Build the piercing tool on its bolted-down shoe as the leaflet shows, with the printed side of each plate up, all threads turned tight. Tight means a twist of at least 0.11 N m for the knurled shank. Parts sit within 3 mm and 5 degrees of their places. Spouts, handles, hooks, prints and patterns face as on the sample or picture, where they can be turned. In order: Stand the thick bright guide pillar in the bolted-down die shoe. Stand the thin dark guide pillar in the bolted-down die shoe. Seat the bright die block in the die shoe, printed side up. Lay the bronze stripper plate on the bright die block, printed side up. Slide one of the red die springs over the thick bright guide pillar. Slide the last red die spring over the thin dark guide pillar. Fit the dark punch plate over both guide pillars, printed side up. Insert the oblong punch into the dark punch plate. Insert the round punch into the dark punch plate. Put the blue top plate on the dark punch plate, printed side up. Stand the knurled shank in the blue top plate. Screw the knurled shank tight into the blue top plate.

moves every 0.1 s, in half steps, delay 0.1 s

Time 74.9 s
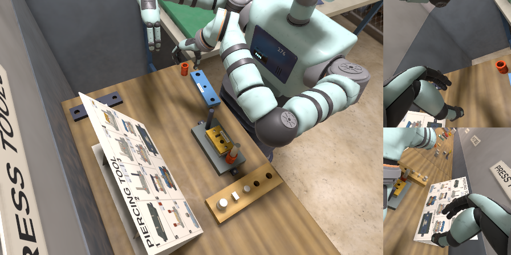C557 R485603384500600500513500401040t513513605i520565605m505565606e478606462 L508637402500600500591500459046t513490605i520431605m505431605e559607324

L502552589500516500500
L503554588500516500500
L503556585502514501500
L501556581502514501500
L502558577502514501500
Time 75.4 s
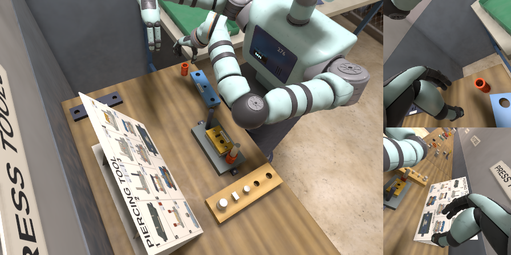C557 R485603384500600500513500401040t513513605i520565605m505565606e478606462 L508652426501600500584499446046t513490605i520431605m505431605e549617341

L502556561500512503500
L503550544500508503500
L501536524502504501500
L502524510
L503512503
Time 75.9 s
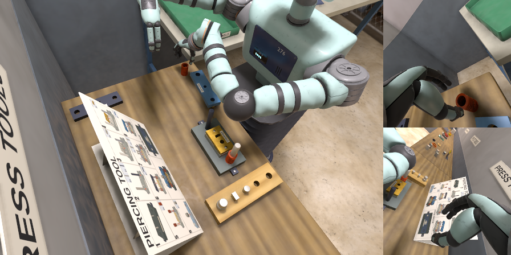C557 R485603384500600500513500401040t513513605i520565605m505565606e478606462 L508666439500600500579500439046t513490605i520431605m505431605e546627353

L503502500500500500500
R503496500
hold
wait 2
R505498497 L503496497
R507498495 L504498495
